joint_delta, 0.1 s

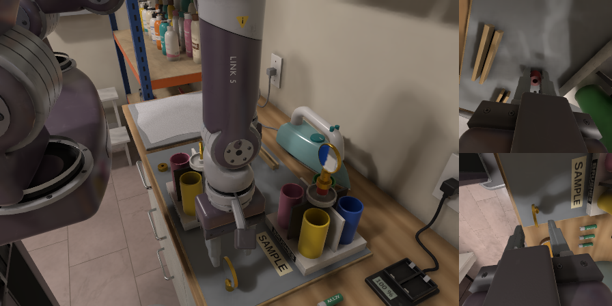R joints 12 16 53 112 -5 0 -96, 289 -238 1004, -1 0 -100, 100 -3 -1, 46. L joints -16 74 -3 92 0 17 -53, 469 70 911, -1 0 -100, -93 -36 1, 20. Torso joints 898. Base. Camera 152 -543 1439, 34 74 -58, 91 -42 -1

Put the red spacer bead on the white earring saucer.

R500499500501500499500500 L499455500532500514501480 B500500500
